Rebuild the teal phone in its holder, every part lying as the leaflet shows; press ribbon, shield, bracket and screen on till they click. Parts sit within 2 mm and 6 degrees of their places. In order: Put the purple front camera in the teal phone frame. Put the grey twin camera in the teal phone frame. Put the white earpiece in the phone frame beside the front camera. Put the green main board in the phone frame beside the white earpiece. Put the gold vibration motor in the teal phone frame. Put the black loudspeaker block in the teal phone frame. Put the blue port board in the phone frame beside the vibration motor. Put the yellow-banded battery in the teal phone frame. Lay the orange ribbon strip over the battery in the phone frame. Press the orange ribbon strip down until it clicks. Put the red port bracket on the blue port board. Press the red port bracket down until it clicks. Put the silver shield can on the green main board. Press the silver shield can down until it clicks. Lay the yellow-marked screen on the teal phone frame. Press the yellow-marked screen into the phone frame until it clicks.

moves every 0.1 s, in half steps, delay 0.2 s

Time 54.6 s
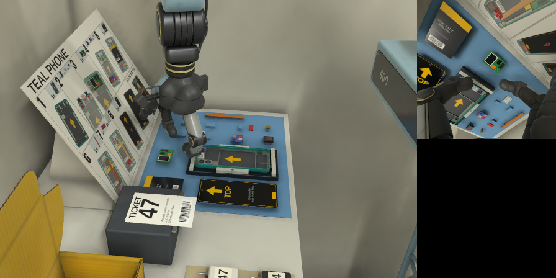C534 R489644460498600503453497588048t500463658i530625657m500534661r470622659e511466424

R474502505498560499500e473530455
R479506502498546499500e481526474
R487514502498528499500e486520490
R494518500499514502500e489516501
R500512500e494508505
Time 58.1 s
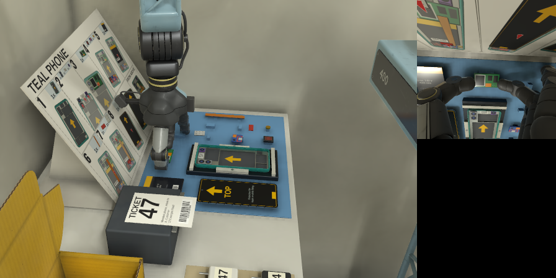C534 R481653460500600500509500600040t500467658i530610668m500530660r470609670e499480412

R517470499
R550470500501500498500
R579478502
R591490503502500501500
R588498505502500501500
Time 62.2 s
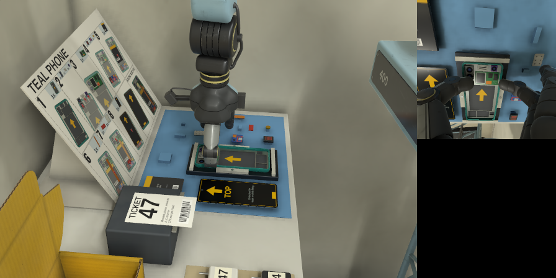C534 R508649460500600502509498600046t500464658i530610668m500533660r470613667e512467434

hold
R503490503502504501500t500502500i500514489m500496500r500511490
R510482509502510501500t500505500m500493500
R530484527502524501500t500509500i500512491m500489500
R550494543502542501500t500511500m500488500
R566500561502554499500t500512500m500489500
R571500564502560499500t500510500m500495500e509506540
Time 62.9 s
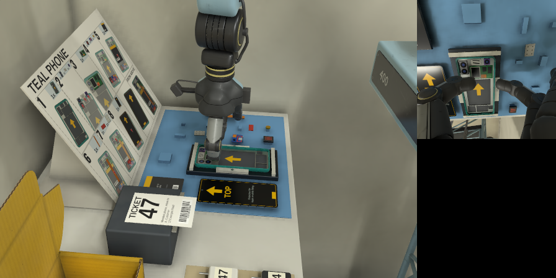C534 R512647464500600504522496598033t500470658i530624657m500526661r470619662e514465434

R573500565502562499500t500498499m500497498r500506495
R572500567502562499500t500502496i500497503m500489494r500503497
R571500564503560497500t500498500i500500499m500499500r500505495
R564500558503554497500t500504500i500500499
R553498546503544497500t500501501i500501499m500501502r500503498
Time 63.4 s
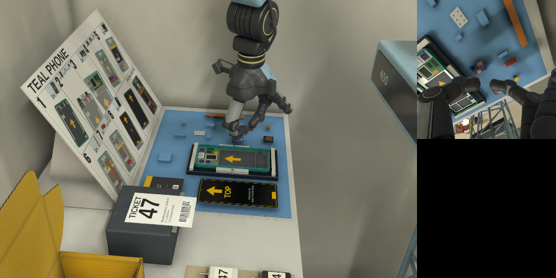C534 R531647481503600504570495571013t500477657i530624658m500513657r470622660e519466447

R543498539501536498500t500507497i500497503m500490495r500496503
R528500527501524498500t500501500i500501500m500501500r500501500
R518502516501514498500t500502501
R508500509502506499500m500507503
Rt500500501
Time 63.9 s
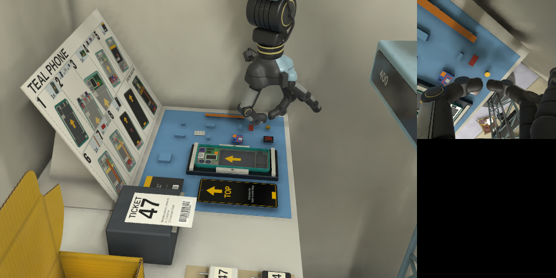C534 R543647492507600503590493544007t500481656i530624658m500511658r470623658e519469453

R500498500500500500500
hold
R500500500
hold
R498502499
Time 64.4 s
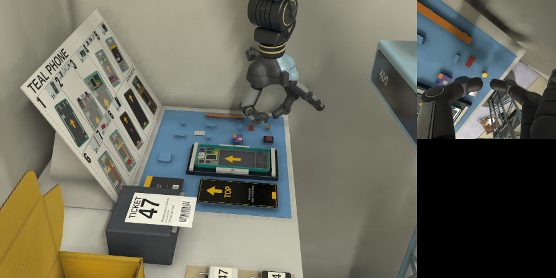C534 R543646492507600503591492542012t500481658i530625657m500517660r470625657e519469454

R500510500
R500518500
R500522500
R498522499500498500500
R501518498
R500512500
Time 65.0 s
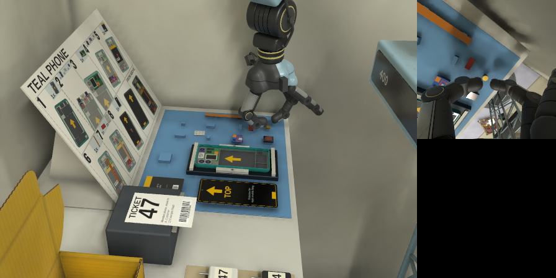C534 R543650492507600503590492542012t500481658i530625657m500517660r470625657e519472457

R500506500
hold
hold
hold
R500498500t500504500m500497500
Rt500506500m500496500
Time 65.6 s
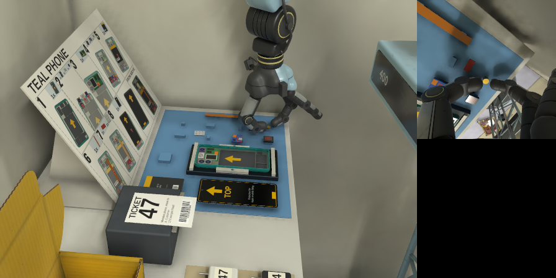C534 R543653492507600504590492543012t500481658i530625657m500517660r470625657e518474459

R500498500m500495500
Rt500504500m500495500
Rt500501500m500499500
Rt500500499i500499501m500497498r500498502
Rt500502498i500495504m500495497r500493506
Ri500491507
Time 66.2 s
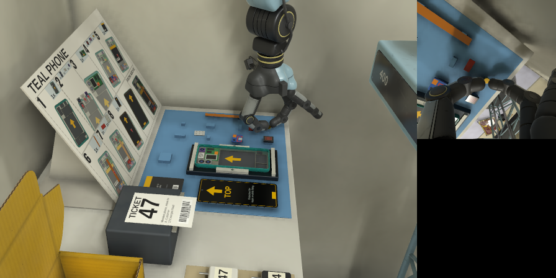C534 R543652492507600504590492542005t500486659i530625657m500513661r470625657e519474459

Rt500503498r500492506
Ri500492506r500492506
Ri500492506r500492506
Ri500492505r500492505
R500498500i500492505r500492505
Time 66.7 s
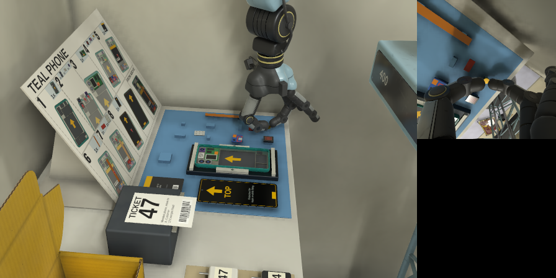C534 R543652492507600504590492543005t500485658i530616664m500513660r470616664e519474459

R500488500i500492505r500493504
R499476496500502500500i500492505r500493504
R495468476500512500500
R487468452500524500500
R479478429500536500500
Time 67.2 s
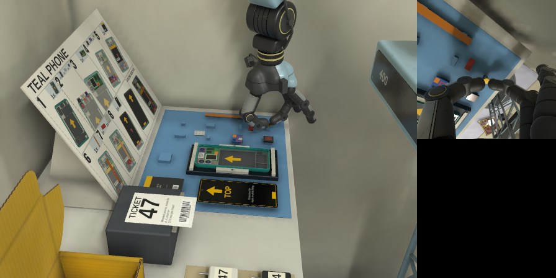C534 R543650492507600504590492542005t500485658i530604672m500513660r470604671e519472457

R479492413500544500500
R477500412500546500500
R479502421500542500500
R484506433500534500500
R488510449500524500500e483506472
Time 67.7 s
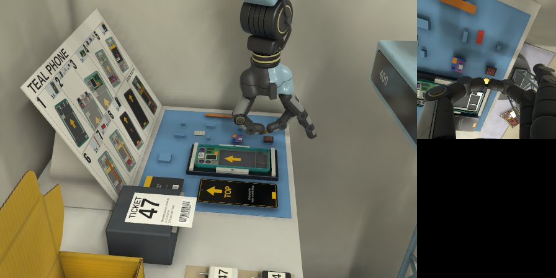C534 R538645474507600501599493510005t500485658i530601674m500513660r470601673e517466442

R494514471498514499500e482514484
R497516489498506499500e486516498
hold
hold
R500500500
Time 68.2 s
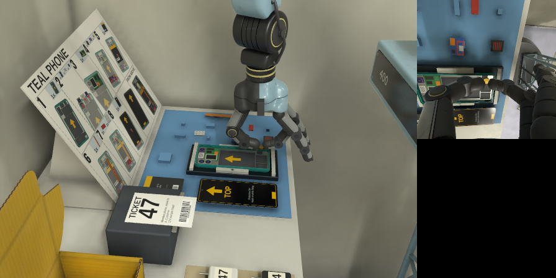C534 R535648462508600500599492490005t500485658i530601674m500513660r470601673e512468436

hold
hold
hold
R501504498
R499508498
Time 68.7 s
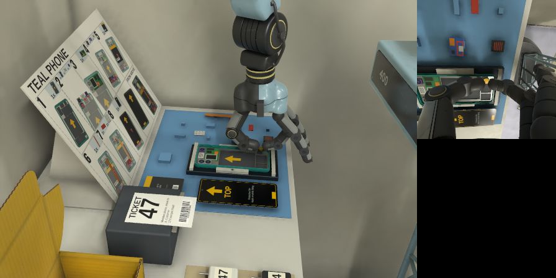C534 R535648462508600499599492491005t500485658i530601674m500513660r470601673e512468437

R498510499
R498506499
hold
R500500500
hold
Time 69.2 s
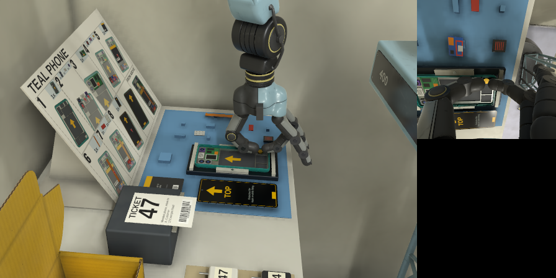C534 R535650462508600499599492491005t500485658i530601674m500513660r470601673e511470436

hold
hold
R499500502
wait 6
Rt500502499m500497499
Rt500500499m500499500
Rt500499500m500501500
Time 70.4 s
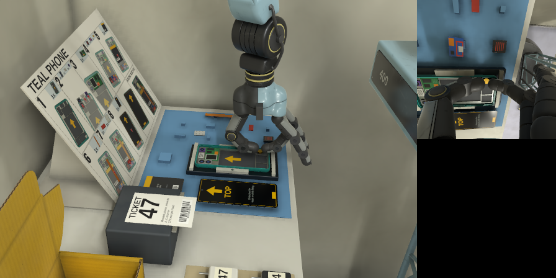C534 R535650462508600499599492491005t500485658i530601674m500513660r470601673e511470437

hold
Rt500498500m500502500
Rt500498500m500502500
Rt500497500m500503500
Rm500503500
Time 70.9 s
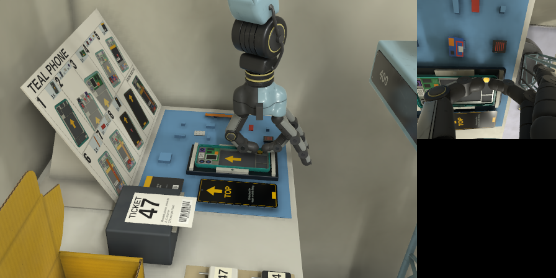C534 R535650462508600499599492491007t500484658i530601674m500514660r470601673e511470437

hold
Rm500502500
hold
hold
Rm500502501
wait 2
R501488504t500496500i500507496m500505501r500507496
R505480512t500493500i500515490m500509501r500515491
R515480534t500494500i500516490m500506500r500516489
R526488555i500516489m500502500r500514489
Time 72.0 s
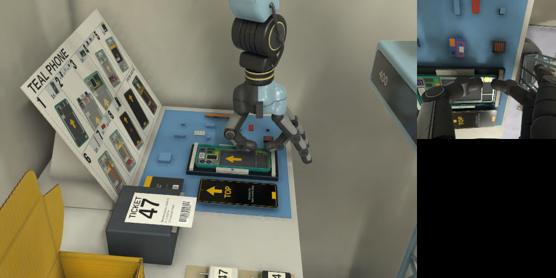C534 R535649463508600499599492491016t500480658i530603672m500519660r470604672e512469437

R528494562i500511492r500510492
R524498555i500506494r500507494
R516498538i500504496r500504497
R510500524
R505500512r500501499
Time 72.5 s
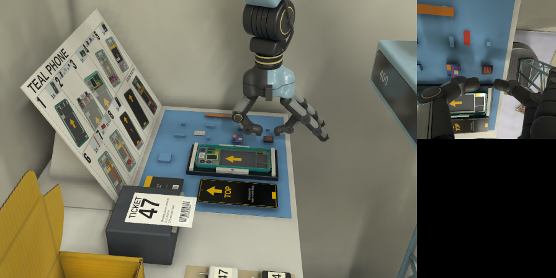C534 R541646476508600499599492491025t500475658i530622659m500523660r470623658e516468445

hold
hold
hold
R501510498
R501520498
R500524500
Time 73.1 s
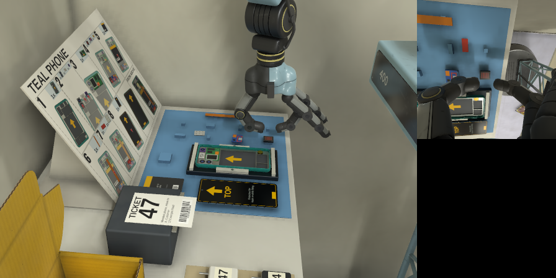C534 R542646478508600499599492491025t500475658i530624657m500523660r470624657e517468447

R500522500
R500518500
R500512500
R500506500
hold
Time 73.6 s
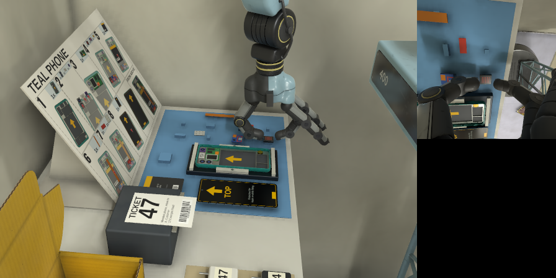C534 R542652478508600499599492491025t500475658i530624657m500523660r470624657e515473451

R500500500
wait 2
Rt500503500m500496500
Rt500505500m500495500
Rm500495500
Rt500504500m500495500
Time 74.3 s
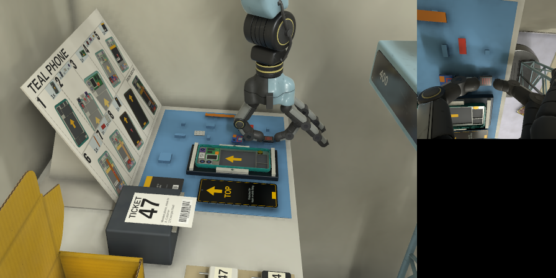C534 R542653478508600499599492491022t500476658i530624657m500522660r470624657e514474451

Rt500499500m500498499
Rt500500499i500496504m500496498r500496504
Rt500501498i500493506m500495497r500493506
Rt500503499m500495498r500493506
Rt500503499i500492506r500492506
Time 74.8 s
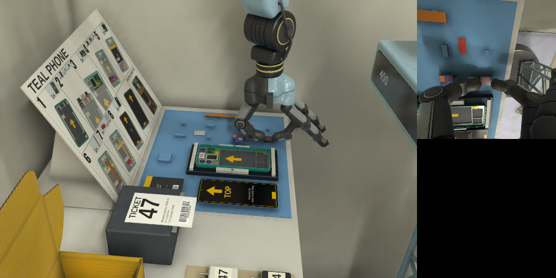C534 R542652478508600499599492491017t500478658i530623658m500518660r470623658e515473451

Ri500492506r500492506
Ri500492506r500492506
R500492500i500492505r500492505
R500478500i500493505r500493504
R496472478
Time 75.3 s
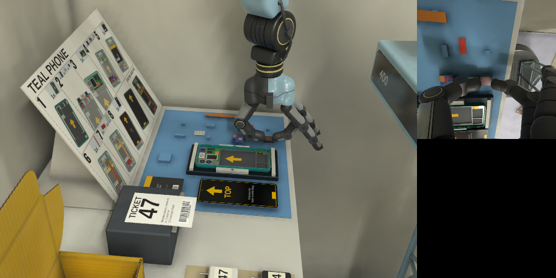C534 R542652478508600499599492491017t500478658i530611668m500518660r470611668e515473451

R487476442i500495503r500494503
R479484415i500499501r500494503
R479492400
R481498407i500500499
R481502420500498500500i500503498
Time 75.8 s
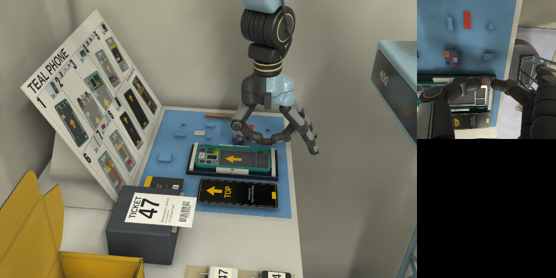C534 R539647465508600500599492490017t500478658i530605672m500518660r470601673e516467443

R487504442
R493508467i500498501
R498510487i500499501
hold
Ri500499500
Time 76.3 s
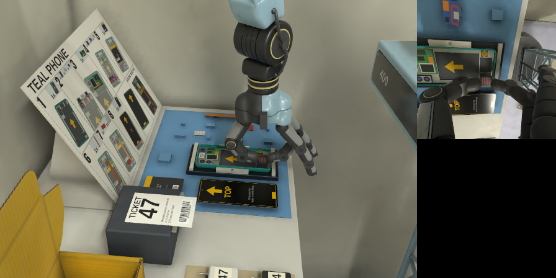C534 R535648449508600500599492491017t500478658i530606671m500518660r470600674e510467426

Ri500503498
hold
Ri500500499
Ri500500499
hold
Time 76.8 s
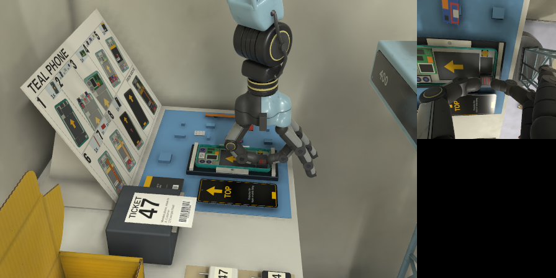C534 R535648449508600500599492491017t500478658i530609669m500518660r470600674e509468426

Ri500496502
R500502500i500493504
R501506498499500502500
R501508498
R502506501
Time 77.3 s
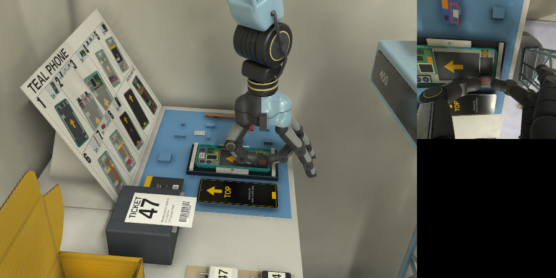C534 R535649449507600499599492491017t500478658i530603672m500518660r470600674e509468426

hold
R500502500
hold
hold
hold
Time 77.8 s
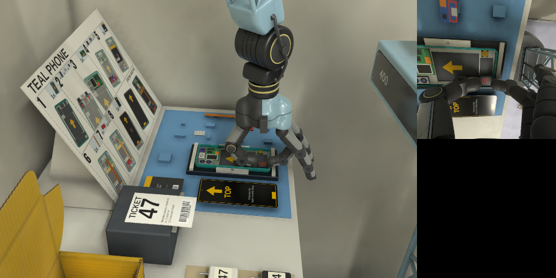C534 R535650449507600499599493491017t500478658i530601673m500518660r470600674e507470424

hold
hold
R499500502
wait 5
Rt500502499m500498499
Rt500499500m500499500
Rm500501500
hold
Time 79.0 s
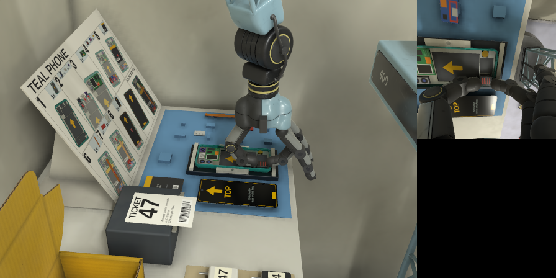C534 R535650449507600499599493491017t500478658i530601673m500518660r470600674e507470424

Rt500498500m500502500
Rm500502500
Rt500499500m500502500
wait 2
Ri500511493m500501500r500512493
Ri500516490r500518489
Ri500516489r500519488
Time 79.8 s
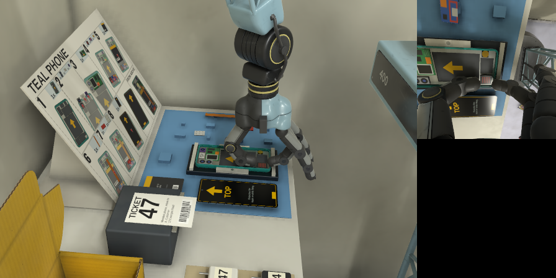C534 R535650449507600499599493491021t500476658i530601673m500520660r470600674e507471424

Ri500512491r500512491
R499494504t500499500i500507494m500502500
R497484510r500502498
R490482528500502500500i500503498r500505496e530472534
R478488554500504500500i500503498r500509492e527482549
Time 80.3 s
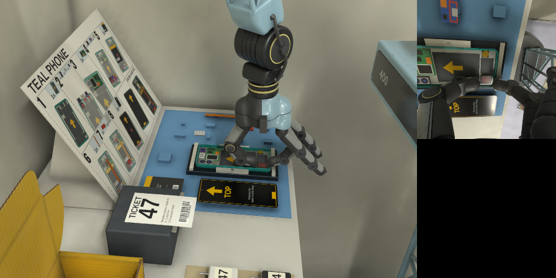C534 R535649449507600499599493491022t500476658i530620661m500521660r470619662e508470425

R468496576499506502500i500503498r500505496e519494551
R465500586499506502500r500504496e503508534
R467500584501506502500e488518511
R468498574e485520502
R475498559502504501500r500501499e487518502
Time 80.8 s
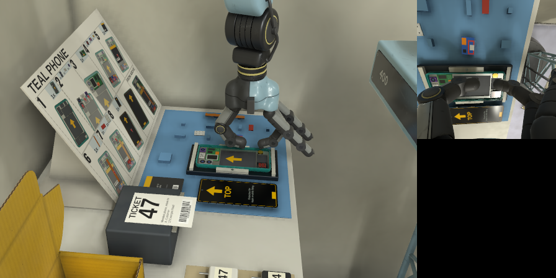C534 R529647464506600499599494488024t500475658i530625657m500523660r470623659e513467435

R484500541e491512504
R491500524e495508503
Re499504502
R499500502
hold
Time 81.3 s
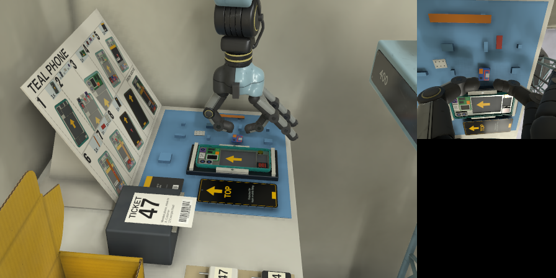C534 R523647478506600499599494485024t500475658i530625657m500523660r470625657e510471435

hold
R500508500
R498518499
R498522499
R498522499
R500516500499502502500
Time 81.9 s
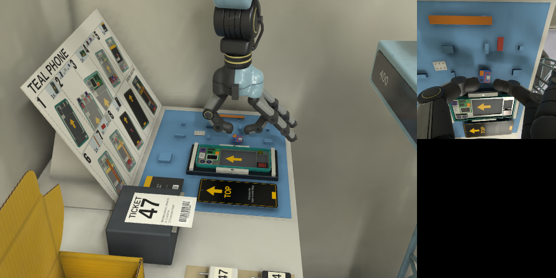C534 R523649479506600500599495485024t500475658i530625657m500523660r470625657e509473437

R500512500
hold
R500502500
hold
hold
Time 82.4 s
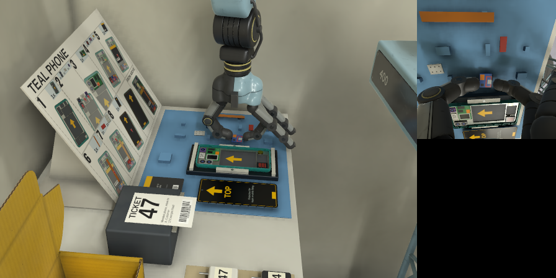C534 R523653479505600499599495484024t500475658i530625657m500523660r470625657e509475441

R499500502t500503500m500497500
Rt500505500m500495500
R501500502
Rt500504500m500495500
Rt500498500m500499500
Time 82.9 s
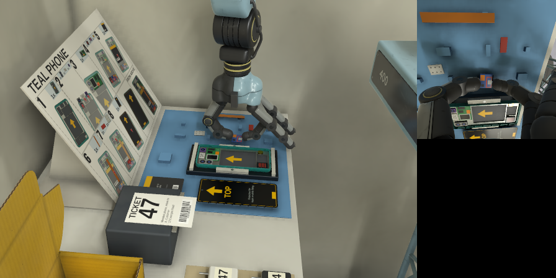C534 R523653479505600499599495484018t500478658i530625657m500520660r470625657e509475441

Rt500500499i500499501m500497498r500498502
Rt500501498i500495505m500495497r500493506
Rt500503499i500492507m500495498r500493506
Ri500492507r500492506
Ri500492506r500492506
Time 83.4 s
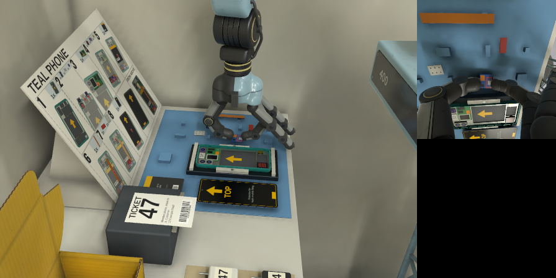C534 R523653479505600499599495484017t500478658i530622659m500518660r470621660e509475441

Ri500494505r500492506
Ri500495503r500492505
R500498500i500495503r500492505
R500486500i500496503r500492505
R504474495t500503498i500494504r500492504
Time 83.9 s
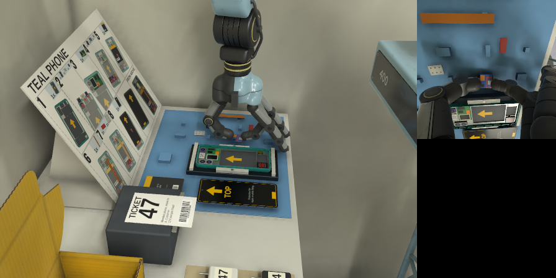C534 R523653479505600499599495484016t500478658i530611668m500518660r470609669e509475441

R517472471500498500500
R530476446500494500500i500499500
R538486434501494498500i500500499e526466497
R540494434499494498500i500499500e516480496
R537500438498494499500i500496502e496494478
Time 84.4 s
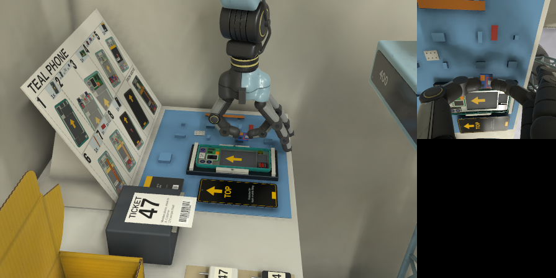C534 R527647472505600500599495487016t500478658i530606671m500518660r470600673e513469439

R533502443i500494503
R526504453500496500500
R516508473
R507510490
hold
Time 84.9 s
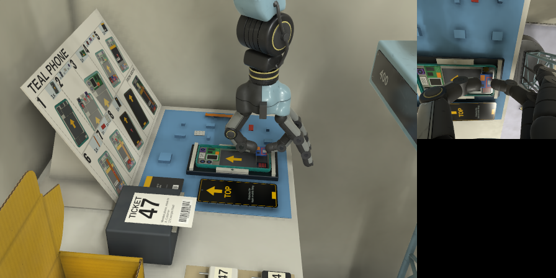C534 R535647457505600500599495491016t500478658i530600673m500518660r470600673e511467431

R501502498
hold
hold
hold
R499504502
R499506502
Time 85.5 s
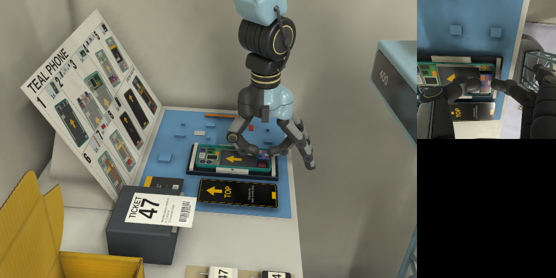C534 R536648456505600499599495491016t500478658i530600674m500518660r470600673e509469429

R499508502
hold
R500502500
hold
hold
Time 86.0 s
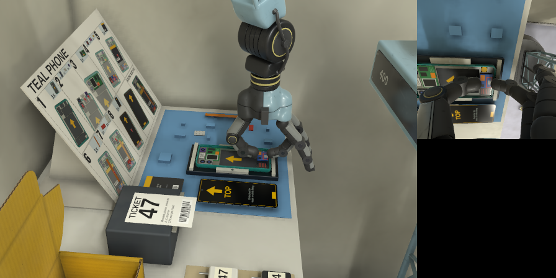C534 R536650457505600499599495491016t500478658i530600674m500518660r470600673e508471429

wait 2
Rt500502499m500497499
Rt500499500m500499500
Rm500501500
hold
Rt500498500i500502499m500502500r500502499
Ri500513493m500503500r500512493
Rt500499500i500516490r500518489
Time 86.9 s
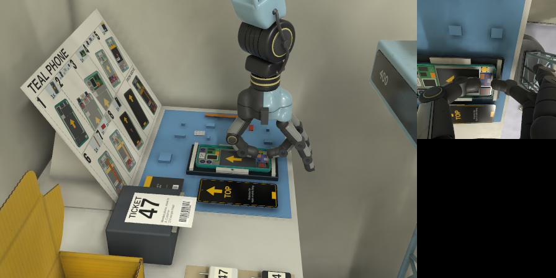C534 R536650457505600499599495491018t500478658i530600674m500519660r470600673e508471429

Ri500516489r500518488
Ri500513490r500513490
Ri500510492r500508494
Rr500505496
Rr500503498
